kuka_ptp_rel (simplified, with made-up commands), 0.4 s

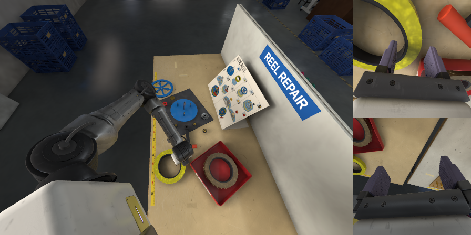R joints 104 72 -94 125 99 -95 53, 400 -340 361, 0 0 -100, 0 -100 0, 94. L joints 60 40 -106 127 50 -78 -5, 299 137 49, 0 0 -100, 99 -17 0, 52. Torso joints 409. Head 52 60. Camera 200 53 741, 30 39 -87, 79 -61 0

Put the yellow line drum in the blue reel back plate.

R: PTP_REL {A1 -0.01, A2 -0.05, A3 -0.01, A4 -0.03, A5 -0.01, A6 0.04, A7 0.02}
L: PTP_REL {A1 -2.05, A2 -0.61, A3 -0.80, A4 -3.18, A5 -2.10, A6 2.13, A7 -1.00}
